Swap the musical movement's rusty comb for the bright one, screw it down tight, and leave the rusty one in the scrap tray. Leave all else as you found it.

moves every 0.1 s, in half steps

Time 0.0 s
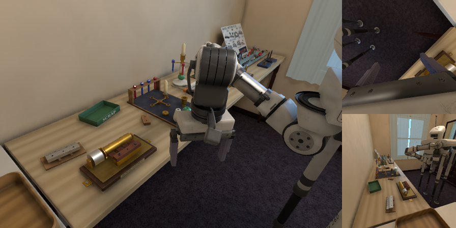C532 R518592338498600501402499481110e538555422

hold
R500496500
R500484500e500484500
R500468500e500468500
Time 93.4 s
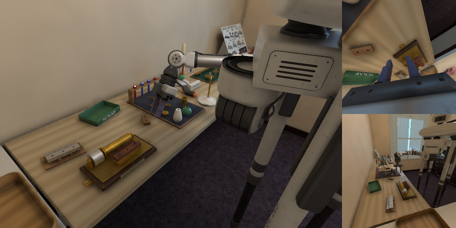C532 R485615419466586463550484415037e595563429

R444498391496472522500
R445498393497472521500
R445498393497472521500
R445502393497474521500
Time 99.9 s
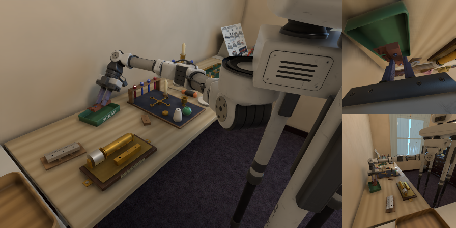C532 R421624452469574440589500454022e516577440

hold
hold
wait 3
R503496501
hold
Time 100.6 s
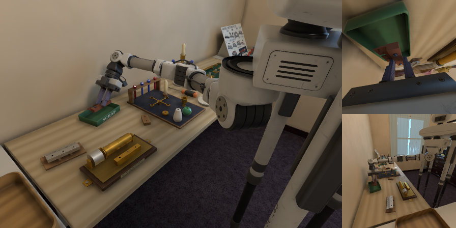C532 R421624452469574440589500454022e516577440

hold
hold
R501516497500498500500
R502534496500494500500
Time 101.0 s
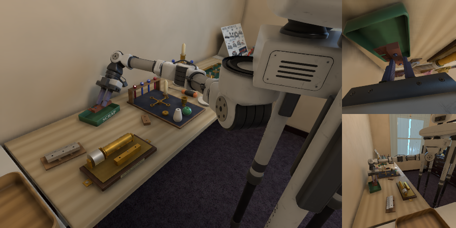C532 R422626452470574440589500455022e516578440

R503546498e491516494
R503544501e497512495
R503532501
R500520500
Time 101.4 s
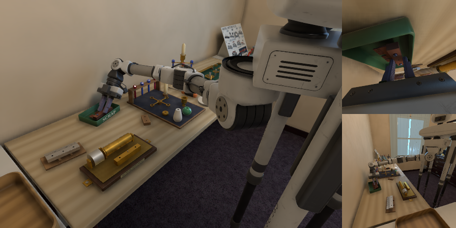C532 R422634451471574439590500457022e515581439

R500512500
R500510500
hold
hold
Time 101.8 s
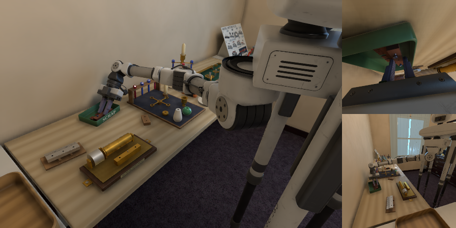C532 R422636451471574439590500457022e514582438

hold
R500500500500500500514
hold
hold
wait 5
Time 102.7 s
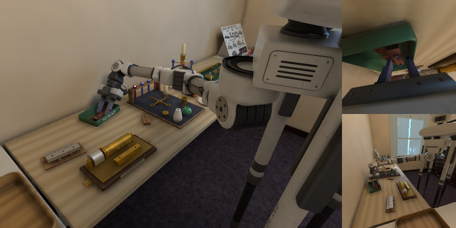C532 R422636451471574439590500457036e514582438

R500480500
R499458496
R496434479502504499500
R490428456502510499500
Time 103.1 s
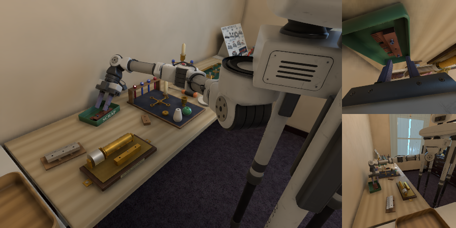C532 R421626449470575441589500455036e517579440

R482436430502514499500e547478517
R478456409500516500500e545486513
R475478399500516500500e533492509
R475494394500516500500e525500505
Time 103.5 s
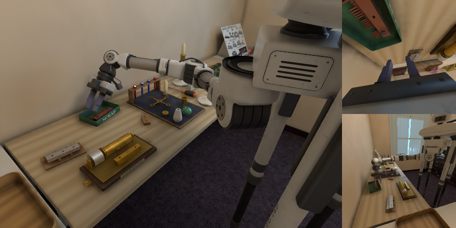C532 R417618430464575445584500445036e525576443

R474500392500514500500e516502502
R474500392498514501500e506498501
R475500394498516501500
R475500394500516500500
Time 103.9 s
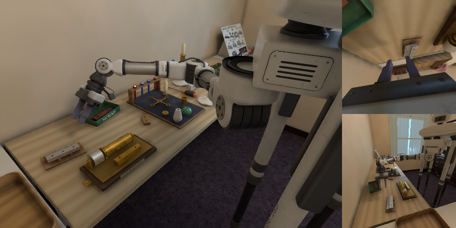C532 R411618408458575449577500436036e526575443

R475504394500516500500
R473510395498514501500e473484496
R477522405498514501500e469488494
R480528420499512503500e471494493
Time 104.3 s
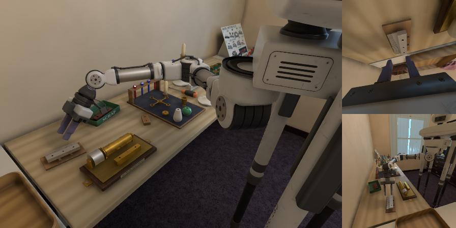C532 R407621387453575454570500429036e521573442

R487532448498508501500
R494530477
R499520496500502500500
hold
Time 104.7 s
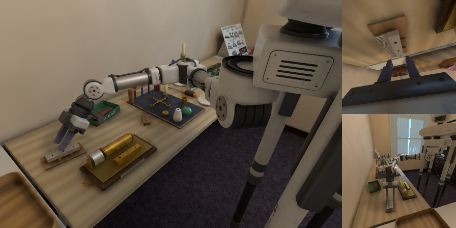C532 R405626382451574455568500427036e518574441

hold
hold
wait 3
R503514498
R505526497
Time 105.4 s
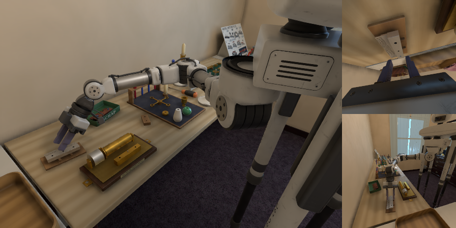C532 R406627382451575455568500427036e518575441

R505532497
R502526499
R500516500
R500506500
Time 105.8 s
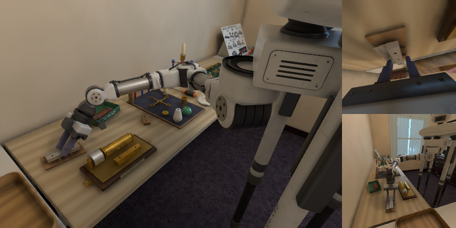C532 R406632382451574455568500427036e519578441

hold
hold
R500500500500500500464
hold
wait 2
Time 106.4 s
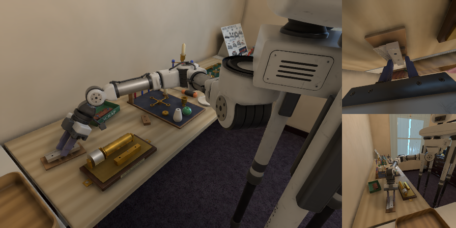C532 R406633382451574455568500427025e519578441

hold
hold
hold
hold
R500478500e499484503
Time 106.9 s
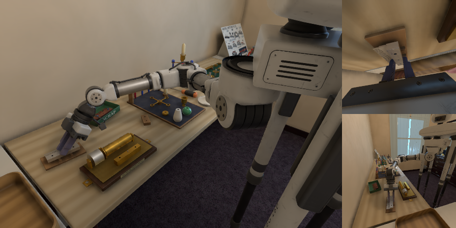C532 R406633382451575455568500427022e519578441

R504456502e503474505
R523430506500498500500e525462512
R550422510498494501500e546466515
R577434514498492501500e575472519
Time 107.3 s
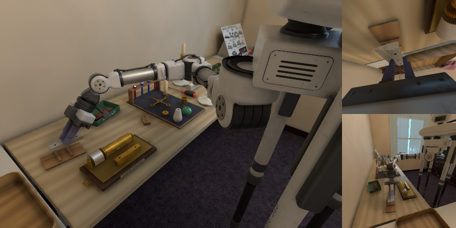C532 R413619383452574453570500428022e523571443

R596458517500490500500e593486517
R607480520500490500500e604496512
R613490521500490500500
R614498520500492500500
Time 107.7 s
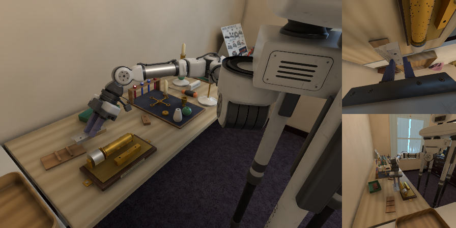C532 R435615387455575451574501433022e544570445

R613498521500492500500
R604500519499492498500
R594500519499492498500e595506480
R571500513500494500500
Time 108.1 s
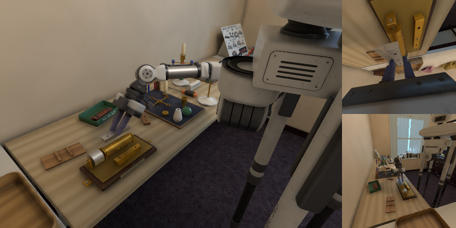C532 R455615391458575449577500436022e566572442

R548498507500496500500
R524500503
hold
hold
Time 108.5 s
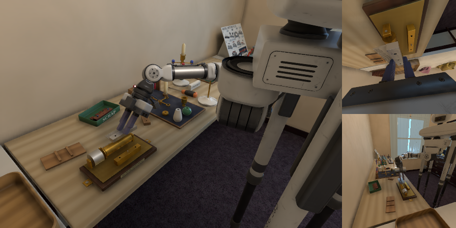C532 R459615392458575448578500438022e572572440

R500498500
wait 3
R507502481498498501500
R516508463
R524516446
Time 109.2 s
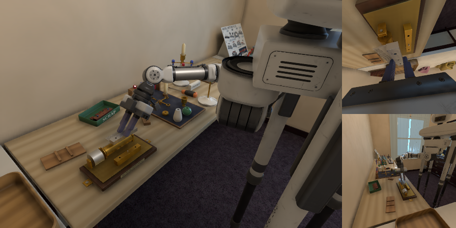C532 R461616388458574447579500438022e573573440

R525522444
R518530459
R509532482
R502526496
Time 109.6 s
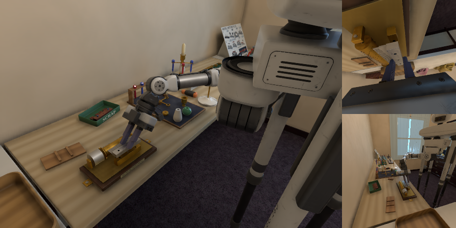C532 R464622380458574447579500438022e575575439

R503518501e502500499
R501514502
R500510500
R500506500
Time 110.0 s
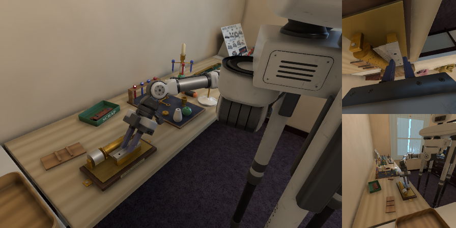C532 R464625380458574447579500438022e574576439

hold
hold
R500502500500500500514
hold
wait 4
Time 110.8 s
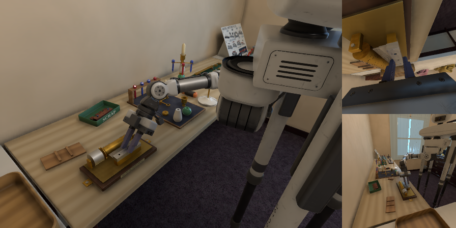C532 R465625380458574447579500438025e575576439

hold
hold
hold
hold
R498478501502498499488
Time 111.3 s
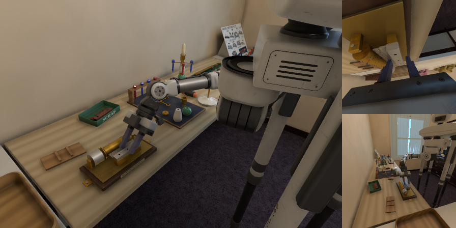C532 R465625380458574447579500438036e575576439

R496458508506496501500
R476452533519480507500
R455460562535460513500
R438474583545446513500
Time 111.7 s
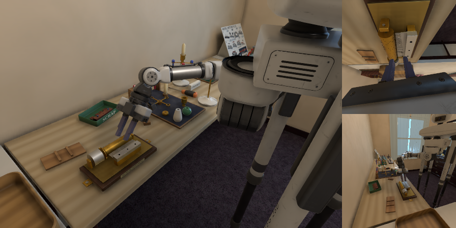C532 R458616388464581453589514456024e568570442

R433490591548440514500e408462521
R431498594547436512500e410462517
R432502596546436510500
R432502596543434507500
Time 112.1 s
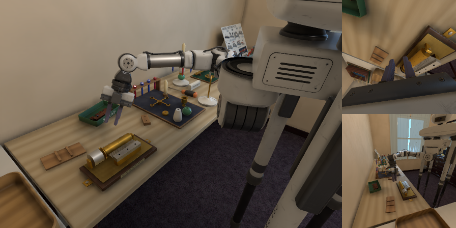C532 R444616408475591467596528506024e550564445

R430502597541432504500
R431504599539430500500e405470494
R433506598538430499500
R435512597535428495500
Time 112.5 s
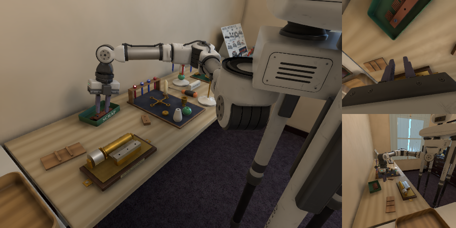C532 R430617428487598483579520557024e530559444

R435522594533426492500
R443540584529430490500e406498474
R454552567524440489500
R473552542516464492500
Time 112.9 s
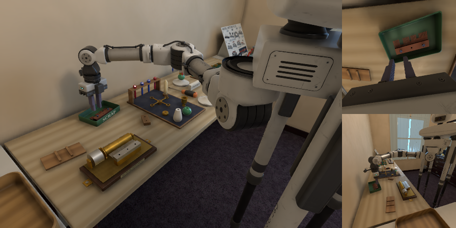C532 R419625443499600498546502589024e511559439

R489544519508484497500
R498526508
hold
hold
hold
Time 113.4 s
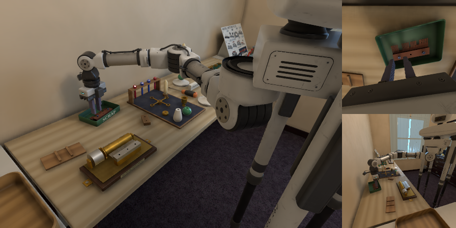C532 R419629445500600500543501590024e508562438

hold
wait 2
R502514499
R502528499
R502532499502500499500
